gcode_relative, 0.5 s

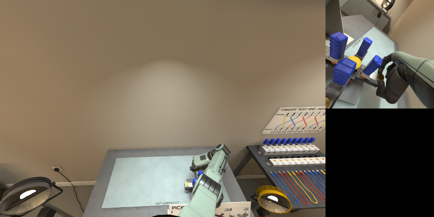R 570 -226 109, 0 1 -100, 3 100 1, 4, tips 15 39 128, 30 73 131, 8 52 85, -13 49 76. Base. Camera 117 6 1010, 80 5 -60, 7 -100 0

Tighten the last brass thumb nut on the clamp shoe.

G91 G1 X0.0 Y0.0 Z0.0 A0.0 B0.0 C0.0 S8.9
M100 (thumb) 1.5 -9.3 2.7
M100 (index) -4.7 10.4 2.9
